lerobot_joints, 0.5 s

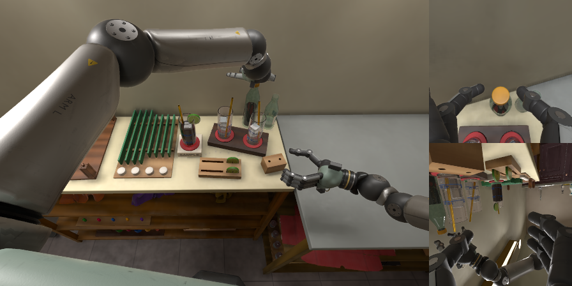R joints 62 62 -114 89 29 46 -24, 519 -187 151, 28 96 -9, -96 28 0, 84, tips 0 -52 145, 23 49 147, 0 50 147, -23 49 146. L joints 97 -1 -113 58 -43 -23 -133, 817 -55 268, 76 -10 -64, -18 -98 -6, 49, tips 0 34 145, 23 -103 129, 0 -32 146, -23 -103 129. Torso joints 864. Base. Head 8 52. Camera 130 8 723, 61 9 -79, 14 -99 0
{"right_j1.pos": 61.6, "right_j2.pos": 62.5, "right_j3.pos": -114.2, "right_j4.pos": 89.3, "right_j5.pos": 28.7, "right_j6.pos": 46.1, "right_j7.pos": -23.9, "right_grip.pos": 66, "right_thumb_x.pos": 0.0, "right_thumb_y.pos": -51.6, "right_thumb_z.pos": 144.7, "right_index_x.pos": 23.0, "right_index_y.pos": 49.4, "right_index_z.pos": 146.8, "right_middle_x.pos": 0.0, "right_middle_y.pos": 49.8, "right_middle_z.pos": 146.7, "right_ring_x.pos": -23.0, "right_ring_y.pos": 49.4, "right_ring_z.pos": 146.5, "left_j1.pos": 97.0, "left_j2.pos": -0.9, "left_j3.pos": -113.0, "left_j4.pos": 58.0, "left_j5.pos": -43.3, "left_j6.pos": -22.7, "left_j7.pos": -133.4, "left_grip.pos": 39, "left_thumb_x.pos": 0.0, "left_thumb_y.pos": 34.1, "left_thumb_z.pos": 144.6, "left_index_x.pos": 23.0, "left_index_y.pos": -102.8, "left_index_z.pos": 128.9, "left_middle_x.pos": 0.0, "left_middle_y.pos": -32.4, "left_middle_z.pos": 146.0, "left_ring_x.pos": -23.0, "left_ring_y.pos": -102.8, "left_ring_z.pos": 128.9, "t1.pos": 863.6, "forward.pos": 0.0, "left.pos": 0.0, "turn_left.pos": 0.0, "pan.pos": 8.0, "tilt.pos": 52.0}

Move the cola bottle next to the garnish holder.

{"right_j1.pos": 61.6, "right_j2.pos": 62.5, "right_j3.pos": -114.3, "right_j4.pos": 89.4, "right_j5.pos": 28.7, "right_j6.pos": 46.1, "right_j7.pos": -24.0, "right_grip.pos": 67, "right_thumb_x.pos": 0.0, "right_thumb_y.pos": -52.6, "right_thumb_z.pos": 145.1, "right_index_x.pos": 23.0, "right_index_y.pos": 49.6, "right_index_z.pos": 146.7, "right_middle_x.pos": 0.0, "right_middle_y.pos": 49.7, "right_middle_z.pos": 146.7, "right_ring_x.pos": -23.0, "right_ring_y.pos": 49.7, "right_ring_z.pos": 146.5, "left_j1.pos": 93.9, "left_j2.pos": -1.5, "left_j3.pos": -114.8, "left_j4.pos": 56.5, "left_j5.pos": -40.0, "left_j6.pos": -23.7, "left_j7.pos": -134.0, "left_grip.pos": 39, "left_thumb_x.pos": 0.0, "left_thumb_y.pos": 34.1, "left_thumb_z.pos": 144.6, "left_index_x.pos": 23.0, "left_index_y.pos": -102.8, "left_index_z.pos": 129.2, "left_middle_x.pos": 0.0, "left_middle_y.pos": -32.6, "left_middle_z.pos": 146.0, "left_ring_x.pos": -23.0, "left_ring_y.pos": -102.8, "left_ring_z.pos": 129.2, "t1.pos": 863.6, "forward.pos": 0.0, "left.pos": 0.0, "turn_left.pos": 0.0, "pan.pos": 8.2, "tilt.pos": 52.0}
